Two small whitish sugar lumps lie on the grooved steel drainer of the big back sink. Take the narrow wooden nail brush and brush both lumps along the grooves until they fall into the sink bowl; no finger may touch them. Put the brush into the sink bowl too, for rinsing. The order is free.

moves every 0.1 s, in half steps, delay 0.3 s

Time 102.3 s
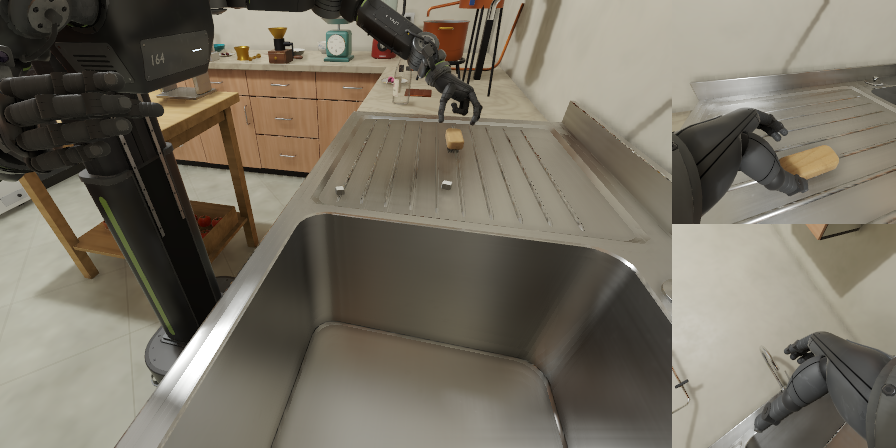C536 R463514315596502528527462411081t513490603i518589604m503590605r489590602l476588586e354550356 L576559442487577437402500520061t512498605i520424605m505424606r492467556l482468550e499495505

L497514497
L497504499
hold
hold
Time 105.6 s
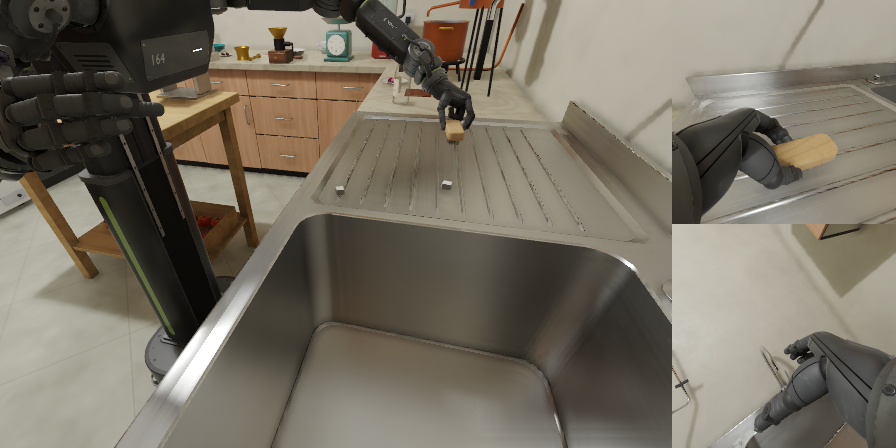C536 R463514315596502528527462412081t513490603i518589604m503590605r489590602l476588586e354549356 L574561437491577436401500514029t512485604i520443605m507443605r492467550l482467545e500492504

L459500474503450501500e506466464
L458500472503450501500e507482466
L458500470503450501500r499499499e508498469
L459500468500450500500e510510469
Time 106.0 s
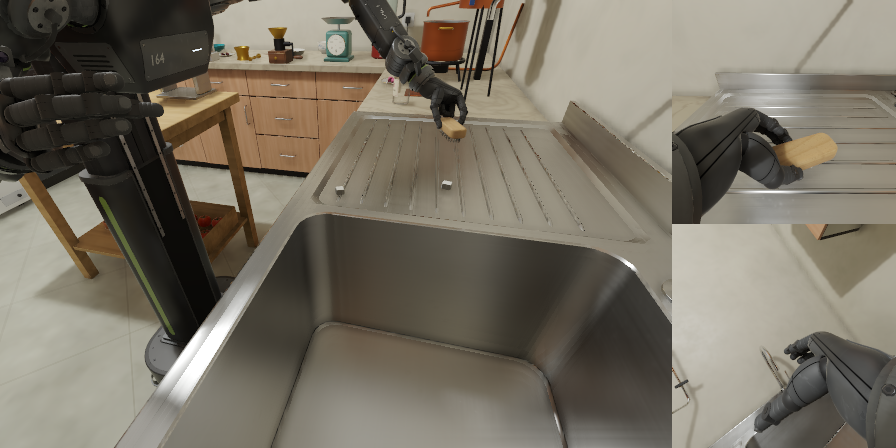C536 R463514315596502528527462411081t513490603i518589604m503590605r489590602l476588586e354550356 L569559433507576435401500489029t513485605i520443605m507444605r492466548l482466543e500480499

L458500466500450500500e512522468
L460502465500450500500e514530461
L461506467500452500500e514538461
L464512470500454500500e514550457
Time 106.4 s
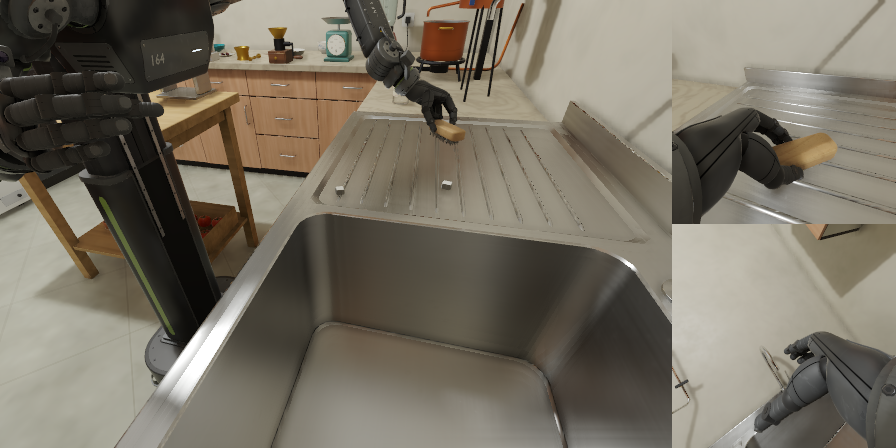C536 R463514315596502528527462411081t513490603i518589604m503590605r489590602l476588586e354550356 L564559428524576440407500462029t513486605i520443605m507444605r491465547l482465543e501478495

L468524475500462500500e511560466
L474536481500470500500e510568473
L483542489e504570486
L492540494500490500500e501564496
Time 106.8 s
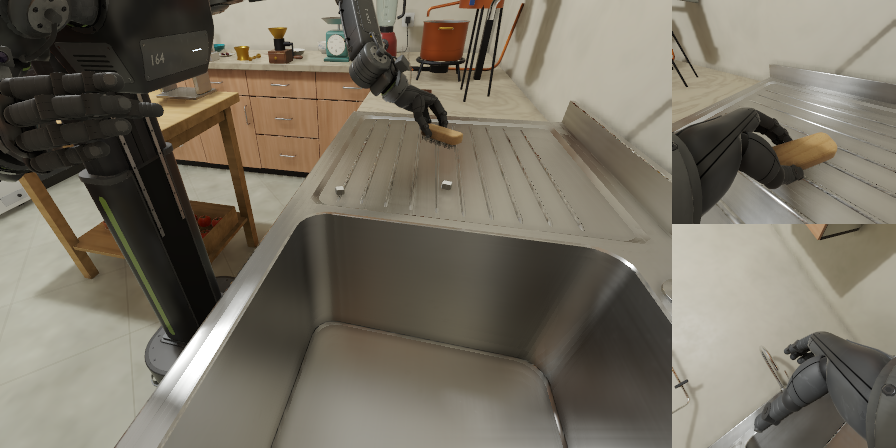C536 R463514315596502528527462411081t513490603i518589604m503590605r489590602l476588586e354549356 L558559424539576449420500439029t514486605i520443605m507444605r491465547l482465543e503483489

L497528499e499548503
Le499524503
L499504503
hold
